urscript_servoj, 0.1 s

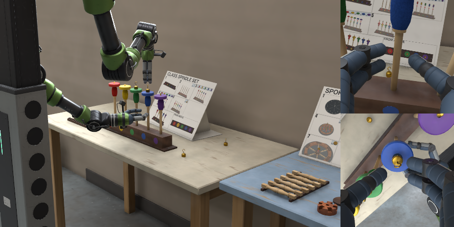R joints -27 23 91 10 -77 165, 587 51 304, -2 -2 -100, -74 -67 2, 25, tips 0 -22 145, 12 20 147, -12 21 147. L joints -22 -5 58 150 -40 -67, 548 52 145, 100 -1 0, -1 -100 0, 28, tips 0 23 146, 12 -22 147, -12 -22 147. Torso joints 773. Base. Camera -946 -1530 740, 70 66 -26, 68 -73 0
servoj([-0.4630, 0.4020, 1.5890, 0.1759, -1.3361, 2.8803]) # right
rq_move(204) # right
set_thumb([0.000, -0.022, 0.145]) # right
set_index([0.012, 0.020, 0.147]) # right
set_middle([-0.012, 0.021, 0.147]) # right
servoj([-0.3797, -0.0787, 1.0167, 2.6250, -0.7006, -1.1651]) # left
rq_move(199) # left
set_thumb([0.000, 0.023, 0.146]) # left
set_index([0.012, -0.022, 0.147]) # left
set_middle([-0.012, -0.022, 0.147]) # left
set_torso([0.773])
set_base([0.000, 0.000, 0.0000])

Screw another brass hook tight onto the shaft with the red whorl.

servoj([-0.4347, 0.3996, 1.6062, 0.1927, -1.3556, 2.8572]) # right
rq_move(195) # right
set_thumb([0.000, -0.024, 0.145]) # right
set_index([0.012, 0.023, 0.147]) # right
set_middle([-0.012, 0.023, 0.147]) # right
servoj([-0.3803, -0.1297, 1.0628, 2.6288, -0.7046, -1.1696]) # left
rq_move(198) # left
set_base([0.000, 0.000, -0.0001])
